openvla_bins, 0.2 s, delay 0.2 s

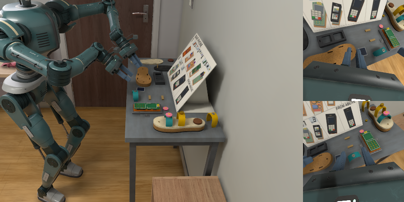R -112 -124 1303, 76 59 26, -13 54 -83, 48. L -70 -204 1457, 60 79 15, -44 48 -76, 15. Base. Camera 749, 5 -84 -55

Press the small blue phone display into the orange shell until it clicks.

141 136 163 129 122 125 111 122 108 150 127 109 107 35 128 128 128
